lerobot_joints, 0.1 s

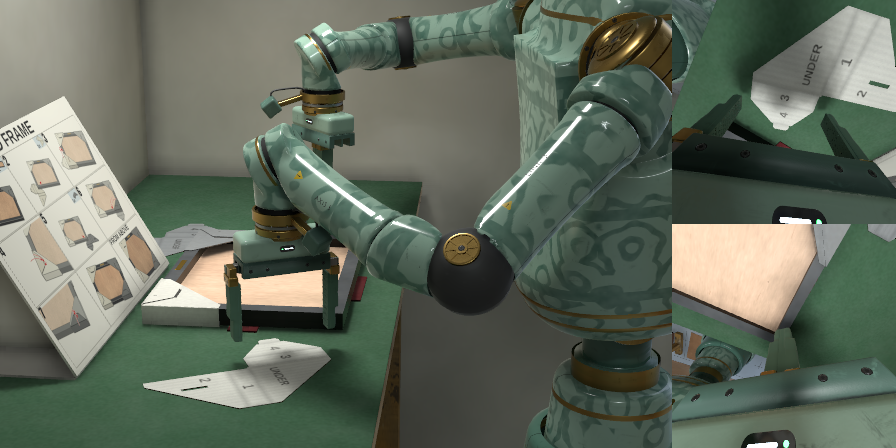R joints 79 52 -76 119 118 -116 -107, 418 -218 114, 0 0 -100, 51 -86 0, 0. L joints 52 30 -48 99 106 -138 -150, 478 180 44, 0 -1 -100, 95 30 0, 110. Torso joints 334. Base. Camera 457 1483 570, -3 -96 -29, -100 4 0
{"right_j1.pos": 79.0, "right_j2.pos": 51.6, "right_j3.pos": -76.3, "right_j4.pos": 118.8, "right_j5.pos": 118.5, "right_j6.pos": -116.0, "right_j7.pos": -106.7, "right_grip.pos": 0, "left_j1.pos": 52.2, "left_j2.pos": 29.6, "left_j3.pos": -48.1, "left_j4.pos": 99.3, "left_j5.pos": 106.2, "left_j6.pos": -138.3, "left_j7.pos": -150.4, "left_grip.pos": 100, "t1.pos": 334.4, "forward.pos": 0.0, "left.pos": 0.0, "turn_left.pos": 0.0}

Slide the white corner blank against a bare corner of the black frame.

{"right_j1.pos": 79.1, "right_j2.pos": 51.6, "right_j3.pos": -76.4, "right_j4.pos": 118.8, "right_j5.pos": 118.5, "right_j6.pos": -116.1, "right_j7.pos": -106.6, "right_grip.pos": 0, "left_j1.pos": 48.8, "left_j2.pos": 28.8, "left_j3.pos": -46.2, "left_j4.pos": 98.5, "left_j5.pos": 101.4, "left_j6.pos": -136.5, "left_j7.pos": -154.1, "left_grip.pos": 100, "t1.pos": 334.2, "forward.pos": 0.0, "left.pos": 0.2, "turn_left.pos": 0.0}
